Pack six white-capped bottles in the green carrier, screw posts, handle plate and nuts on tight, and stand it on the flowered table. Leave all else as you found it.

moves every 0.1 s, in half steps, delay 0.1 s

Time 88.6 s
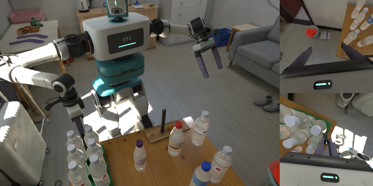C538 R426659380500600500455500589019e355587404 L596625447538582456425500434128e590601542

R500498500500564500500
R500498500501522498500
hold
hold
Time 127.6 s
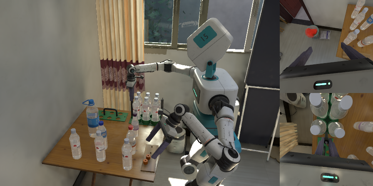C527 R479747703500600500462500407019e553680719 L511714512443582490482500598128e595690469

R500500498500604500500
R500500498500604500500
R500500498500604500500
R500500498500604502500
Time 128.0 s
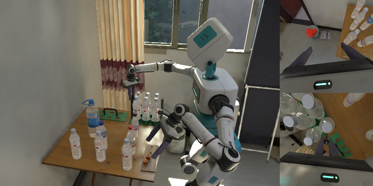C527 R479747703500600500408500461019e553681719 L511714512443582490482500598128e595690469

R500500498500604502500
R500500498500606500500
R498500498500606500500
R500500498500604502500
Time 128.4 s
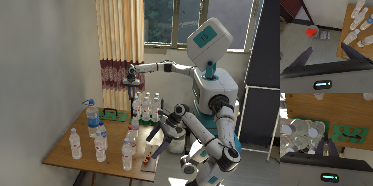C527 R479747703500600500408500539019e553682719 L511714512443582490482500598128e595690469

R500500498500604502500
R498500498500604500500e500492500
R498500498500604500500
R498500498500604502500
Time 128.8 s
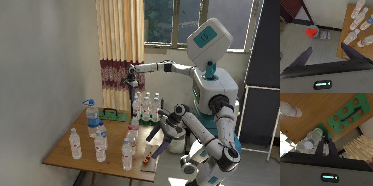C527 R479747703500600500463500593019e553681719 L511714512443582490482500598128e595690469

R498498500500606500500
R498498500500606500500
R498498498500604502500
R498498500500604502500
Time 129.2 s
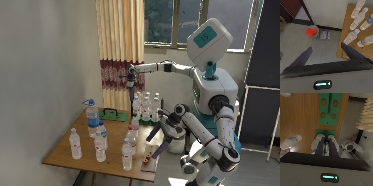C527 R479747703500600500532500595019e553682719 L511714512443582490482500598128e595690469

R498498500500604500500
R498498500500606500500
R500498500500606500500
R500498500500582500500
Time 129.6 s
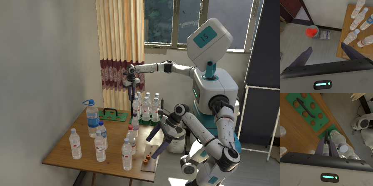C527 R479747703500600500590500544019e553682719 L511714512443582490482500598128e595690469

R500498500500540500500
hold
R498498500500504500500
hold
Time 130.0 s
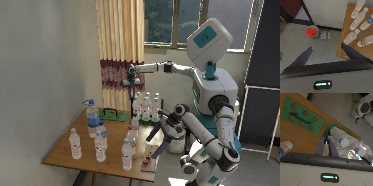C527 R479747703500600500598500519019e553683719 L511714512443582490482500598128e595690469

hold
R500498500500548500500
R500498500500594500500
R500498500500610500500
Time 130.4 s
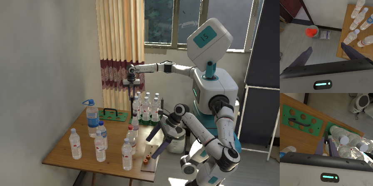C527 R479747703500600500599500485019e553683719 L511714512443582490482500598128e595690469

R500500500500604500500
R500500500500568500500
R500500500
hold
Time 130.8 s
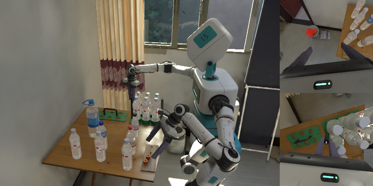C527 R479747703500600500580500440019e553684719 L511714512443582490482500598128e595690469

hold
R500500500500502500532
hold
hold
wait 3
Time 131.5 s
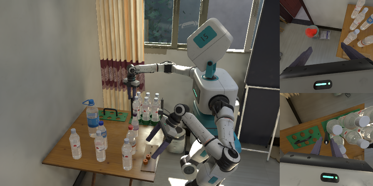C527 R479747703500600500580500440051e553684719 L511714512443582490482500598128e595690469

hold
hold
R500486500502500500500
R496460500502498500500
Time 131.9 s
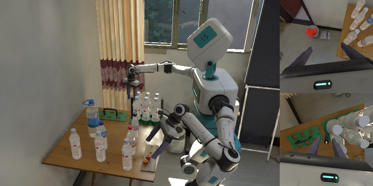C527 R479747703500600500580500439051e553684719 L511714512443582490482500598128e595690469

R486438503508478502500
R474430509520446505500
R461442512528428509500
R451464515528426509500
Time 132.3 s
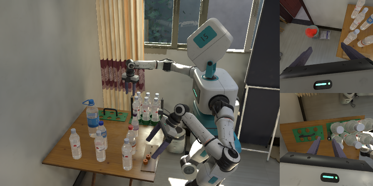C527 R475734704496599510593508463051e551678717 L511714512443582490482500598128e595690469

R445490515528426507500
R441508515530422508500
R441520513533420510500
R442526511532418508500
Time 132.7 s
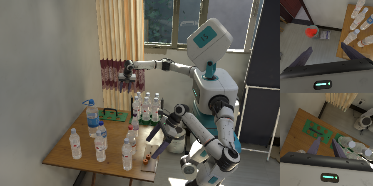C527 R461733707476594526594515531051e548677714 L511714512443582490482500598128e595690469

R442530509530418508500
R444532507530418508500
R442536507531418510500e517514517
R440540505531418510500e515516513
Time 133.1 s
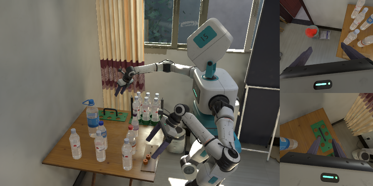C527 R450739709457586526563507578051e550679716 L511714512443582490482500598128e595690469

R442540505526428509500e502520502
R448540505520448505500e495520490
R462528504512470503500
R484512501504488502500
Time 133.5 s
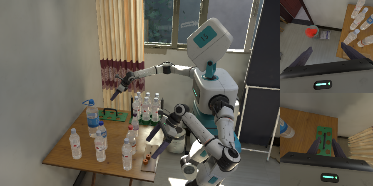C527 R438748710442580518520493598051e550683716 L511714512443582490482500598128e595690469

hold
R500500502500500502500
hold
hold
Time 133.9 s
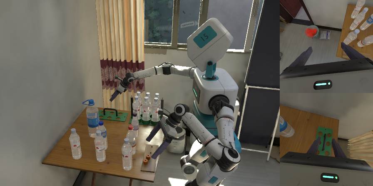C527 R437748710441579517517492598051e550684715 L511714512443582490482500598128e595690469

R500504500 L500504500
R500518500e500516500 L500518500e500518500
R500534498e500534500 L500534500e500536500
R500544498e500544500 L500546500e502542500
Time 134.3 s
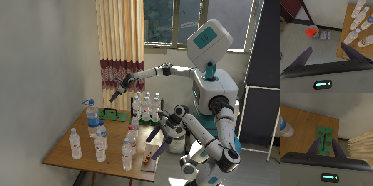C527 R437751710441579517518492598051e550686715 L511717512443582490482500598128e595692469

R500544500e500542498 L500546500e504538500
R500540500e500536498 L500540500e504534500
R500526500e500528500 L500526500e498530500
Re500518502 Le494522500
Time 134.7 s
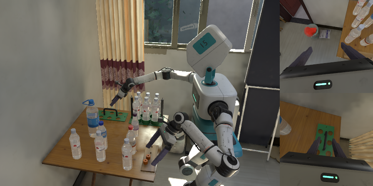C527 R437760710441579517518492598051e550695715 L511726512443582490482500598128e596700469

hold
hold
hold
hold
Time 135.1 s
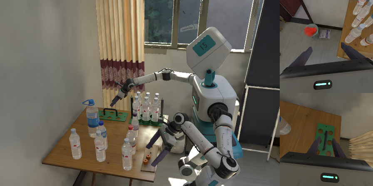C527 R437761710441579517518492598051e550697715 L511727512443582490482500598128e595703469

R500500464486498497500
R498498426472496495500
R499494408466496496500 L500500500
R501492406466496496500
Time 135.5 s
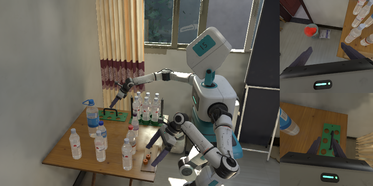C527 R437760697443582502516509598051e548697714 L511727512443582490482500598128e595703469

R503484404464494496500
R503478402464494496500
R503472404464492496500
R505468406464492496500
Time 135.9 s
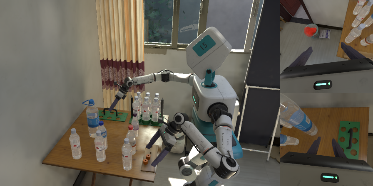C527 R438756678445581480513531594051e547699712 L511727512443582490482500598128e595703469

R507462408464492496500
R509458409464492496500
R510452413464492496500
R512448415464490498500
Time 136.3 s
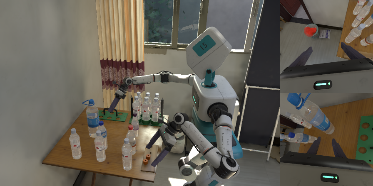C527 R439748658450574455509556583051e546700709 L511727512443582490482500598128e595703469

R512444417464490498500
R514440421464490498500
R514432427464490498500
R516430431466490498500
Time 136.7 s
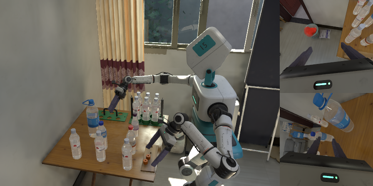C527 R442735640455560433505576565051e544702707 L511727512443582490482500598128e595703469

R517428437466490498500
R519424439464490498500
R519418445464490498500
R520416453464488498500
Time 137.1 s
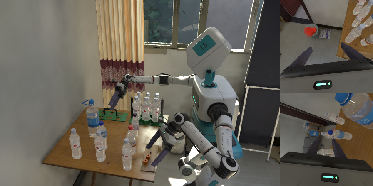C527 R446718626462540417502590543051e543704704 L511727512443582490482500598128e595703469

R520416459464488500500
R520414463464490500500
R522410469464490500500
R523410477464490500500
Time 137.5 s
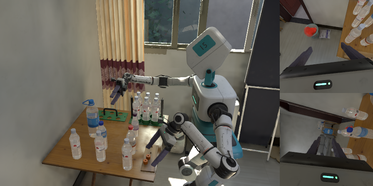C527 R451699617469516406501599517051e542706701 L511727512443582490482500598128e595703469

R521410483464490500500
R521410489464490500500
R522410497466490500500
R524410501464488500500
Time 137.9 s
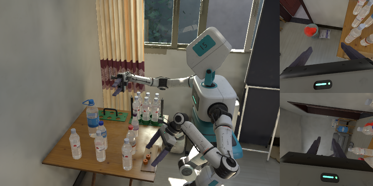C527 R456679614477490403501599490051e541709698 L511727512443582490482500598128e595703469

R522410509464488502500
R521414515464490502500
R521414521464492500500
R521416527464490500500
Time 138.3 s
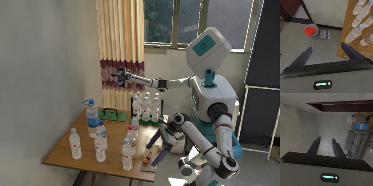C527 R461659617484465408502593464051e540710694 L511727512443582490482500598128e595703469

R520418535464490502500
R518422539464492502500
R518426545464492500500
R517428551464490500500
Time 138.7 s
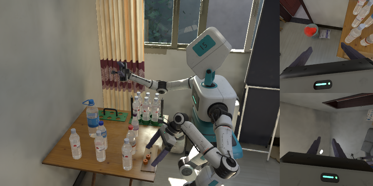C527 R465641625491441420505580440051e539713690 L511727512443582490482500598128e595703469

R515432555464490502500
R515438559464492502500
R515444565464492500500
R514446569462492500500
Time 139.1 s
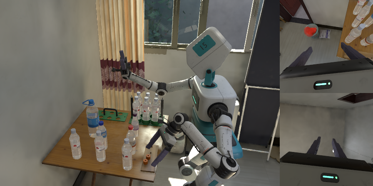C527 R469625640496420441510559420051e538715685 L511727512443582490482500598128e595703469

R510452574462492502500
R508458576464492502500
R508464582464492500500
R508468584464492500500
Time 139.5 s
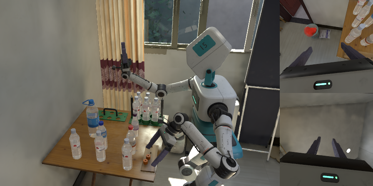C527 R471617654499408462515538409051e537715681 L511727512443582490482500598128e595703469

R506476584464492500500
R502482586462492500500
R501488588462494500500
R501494588464494500500
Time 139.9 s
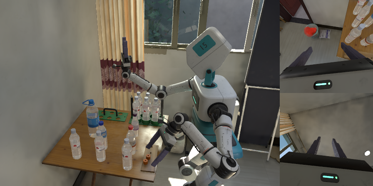C527 R472612673500401489521511403051e536716677 L511727512443582490482500598128e595703469

R501500590464492500500
R499508590464492500500
R495514590464492498500
R495520590462492498500
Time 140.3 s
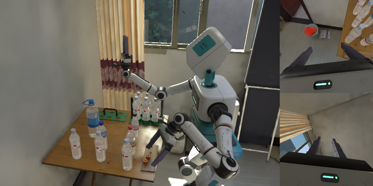C527 R471613693500401516526485405051e536716672 L511727512443582490482500598128e595703469

R494526586462494500500
R492532585464494500500
R490538585464492498500
R488546583464492498500
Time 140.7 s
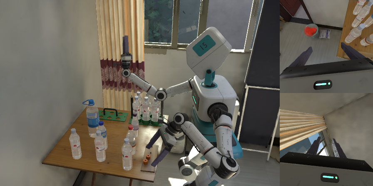C527 R470619713497409542531459414051e535716667 L511727512443582490482500598128e595703469

R488552577464492498500
R486556575462492498500
R486560573462492498500
R485564567464492498500
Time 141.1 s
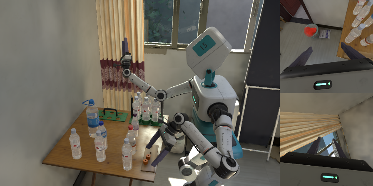C527 R467630730493425565535437431051e535715663 L511727512443582490482500598128e595703469

R485570563464492498500
R485574559464492498500
R483580553464492498500
R483584549464492498500
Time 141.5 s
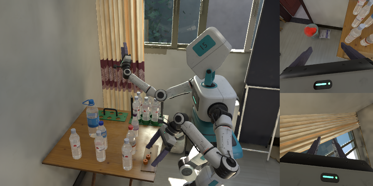C527 R463646743487445582537420453051e534713658 L511727512443582490482500598128e595703469

R480586543464492498500
R480588537464492498500
R480590533464492498500
R481592527464490498500
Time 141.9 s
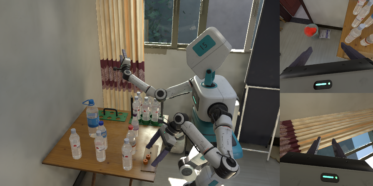C527 R459666753481469593538410478051e534711655 L511727512443582490482500598128e595703469

R481594519462490498500
R481596513464490498500
R480596507464490498500
R480598505464492498500
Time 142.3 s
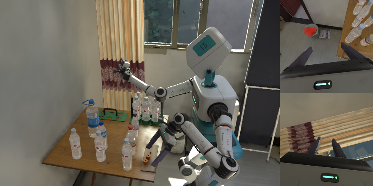C527 R454690757472499596537408510051e533706650 L511727512443582490482500598128e595703469

R480596497464490500500
R482598491464490500500
R481594483464490500500
R481594477464490500500
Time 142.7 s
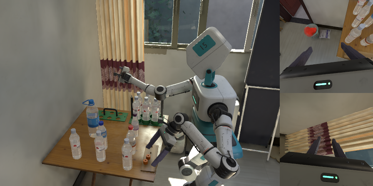C527 R450708755466521592536413533051e533703649 L511727512443582490482500598128e595703469

R481592473464490500500
R480590469464488500500
R482588463464488500500
R484578461466490502500
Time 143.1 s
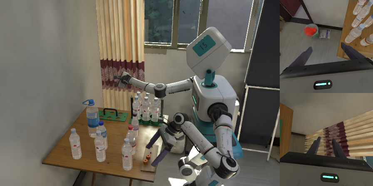C527 R446731748458548578531427561051e532697648 L511727512443582490482500598128e595703469

R491546474480494501500
R498516492492498500500
hold
hold
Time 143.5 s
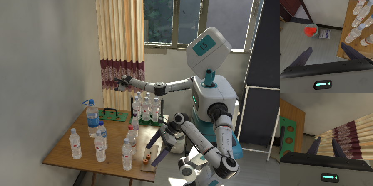C527 R444737744456554571530434569051e532695648 L511727512443582490482500598128e595703469

hold
hold
R495532480486496501500
R488566457470492502500
R485574445464490504500
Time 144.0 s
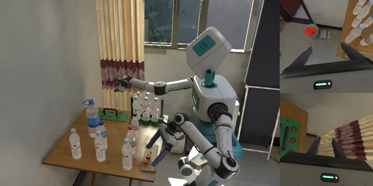C527 R444742741454559566529439574051e532694648 L511727512443582490482500598128e595703469

R483570441464488504500
R485564437466490504500
R487560435466490504500
R486556431464490506500
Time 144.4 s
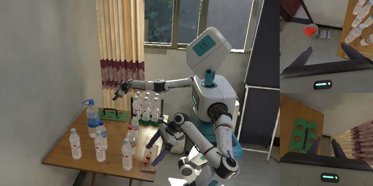C527 R440757728448573545524462589051e531690650 L511727512443582490482500598128e595703469

R486548431464490506500
R488540433466490506500
R491532438470492508500
R494518464480496505500
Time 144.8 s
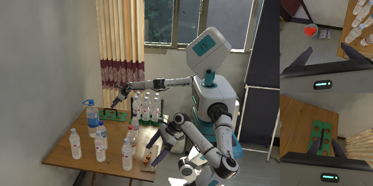C527 R438767713442579521518487597051e530688653 L511727512443582490482500598128e595703469

R497506488
hold
hold
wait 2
R502502502
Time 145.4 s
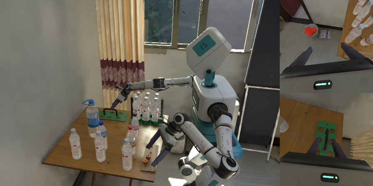C527 R437768710441579516517493598051e530687654 L511727512443582490482500598128e595703469

hold
hold
hold
R488514505
R476528507
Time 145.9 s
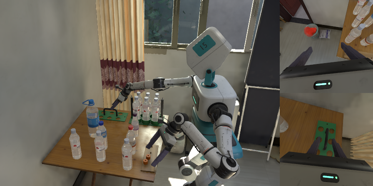C527 R437769710441579516517493598051e530689656 L511727512443582490482500598128e595703469

R474534509
R476530507
R480526505
R484520505502498502500
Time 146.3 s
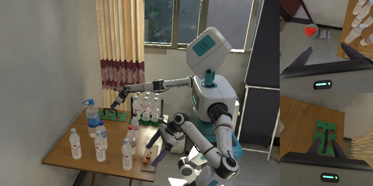C527 R432775712441579516517493598051e530695662 L511727512443582490482500598128e595703469

R492510502
R496502500500500500500
hold
hold
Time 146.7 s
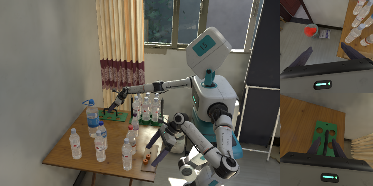C527 R430778712441579516517492598051e531699666 L511727512443582490482500598128e595703469

hold
hold
hold
R500498498
hold
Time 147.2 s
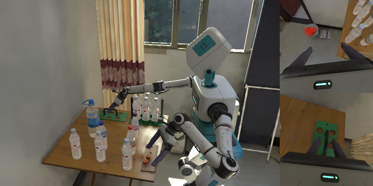C527 R430778712441579516517493598051e531699665 L511727512443582490482500598128e595703469

hold
hold
R500500500500500500460
R500500500500500500460
R500500500500500500460
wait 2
R500500500500500500471
